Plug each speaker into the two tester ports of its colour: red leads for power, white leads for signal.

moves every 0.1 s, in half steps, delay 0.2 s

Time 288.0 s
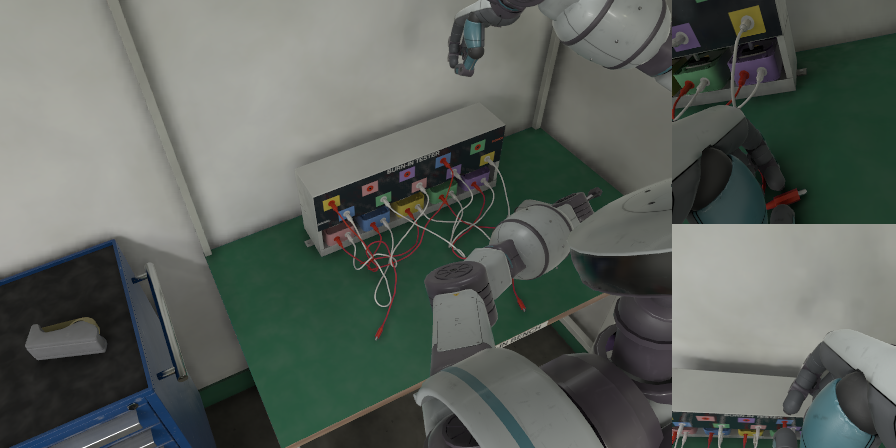C547 R545659505473594480490518598007t524539633i526578635m509554593e661657461 L611795511523596518571496429007t524461633i526422635m509445592e537715404

Lt500498500i500503500
L500500500t500496500i500505500
hold
Lt500496500i501505500
Li501505500
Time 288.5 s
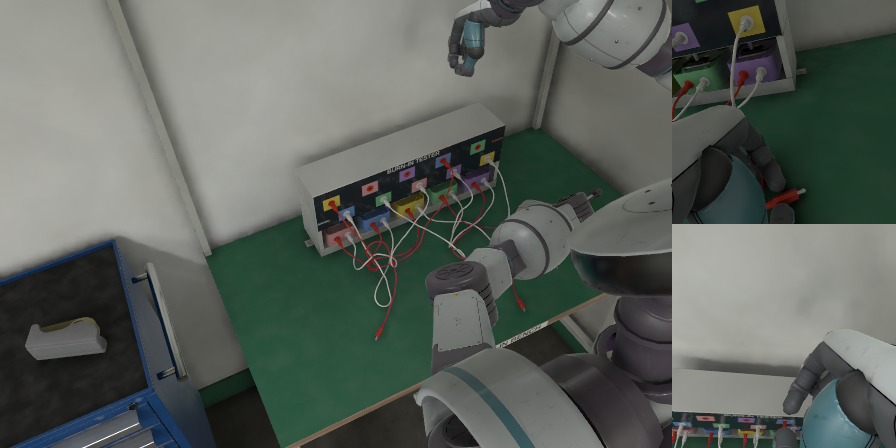C547 R545659505473594480490518598007t524539633i526578635m509554593e661657461 L611795511523596518571496429004t524460633i526425635m509445592e537715404

Lt500497500i501505500
Lt500500499i500502499
Lt501493496i501507496m500500498
Lt502487492i502512492m500501496
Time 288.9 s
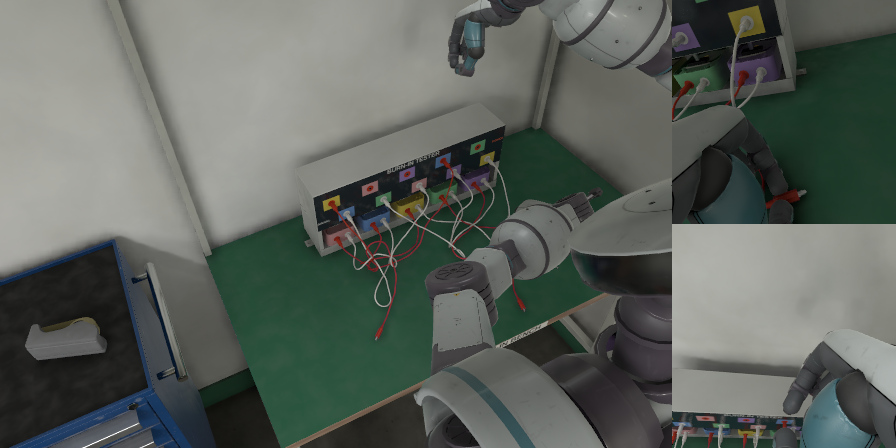C547 R545659505473594480490518598007t524539633i526578635m509554593e661657461 L611795511523596518571496429000t524456634i527430636m509445592e537715404

Lt503484492i503513492
Lt502484493i503515492m500500496
Lt502488495i502512494m500500496
Lt501492497i499508496m500500496
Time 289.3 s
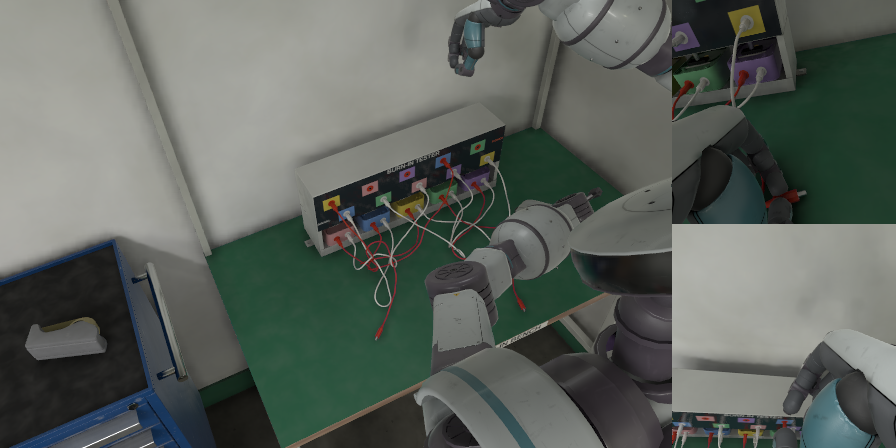C547 R545659505473594480490518598007t524539633i526578635m509554593e661657461 L611795511523596518571496429000t524455632i527431635m509446590e537715404

Lt501494497i499506496m500500496
Lm500500496
Lm500500496
hold
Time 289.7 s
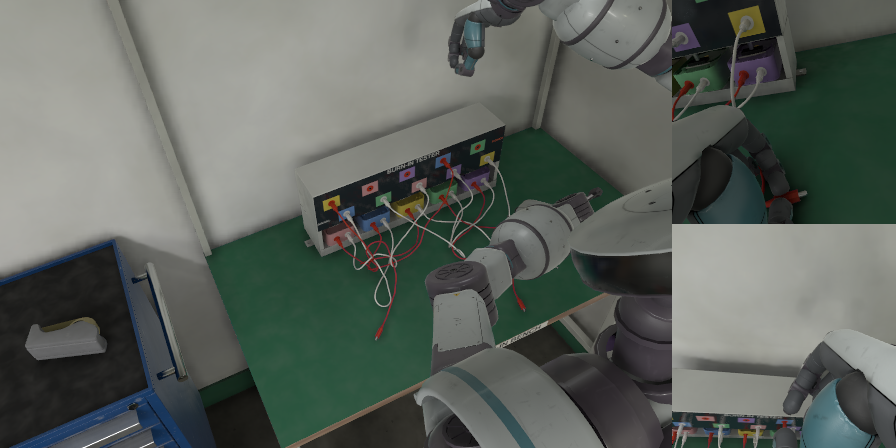C547 R545659505473594480490518598007t524539633i526578635m509554593e661657461 L611795511523596518571496429000t524455633i528431635m509446584e537715404

L500498500i501507497m500499498
L500496500
L498490500500498500500
L496482499
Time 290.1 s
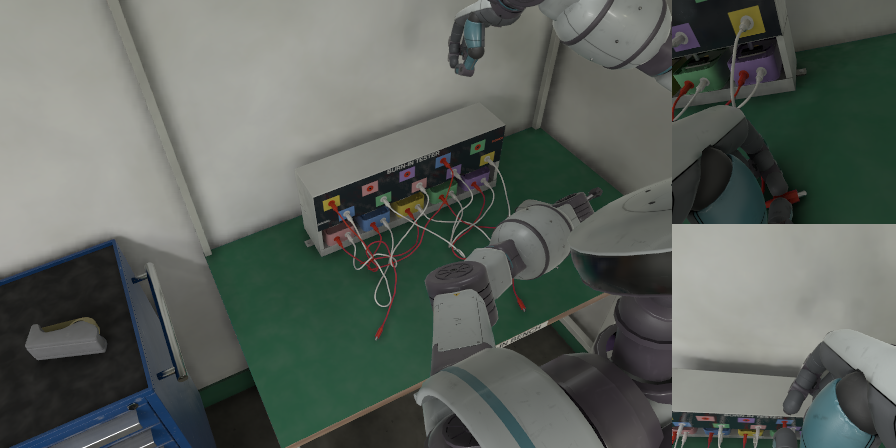C547 R545659505473594480490518598007t524539633i526578635m509554593e661657461 L611795511523596518571496429000t524455633i527431635m509446580e537715404

L488472500500494498500e479490509
L476458501498490498500e468486512
L460444500495482495500t501492497i501507496m500499499e458484512
L443432500493476493500t502491496i502509495e450484511
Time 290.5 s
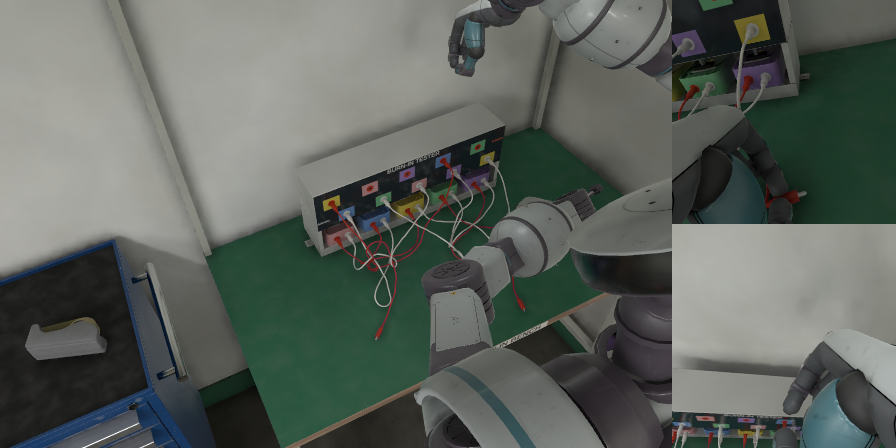C547 R545659505473594480490518598007t524539633i526578635m509554593e661657461 L610792511523596519572496430000t524455633i527431635m509445579e534714405

L427426500493470491500t502489495i502511494e444482510
L417426498493464491500t502488494i502512493e435466517
L409426499493460491500t502486493i503514492e430448524
L407428499491460489500t502484492i503515491e428442524
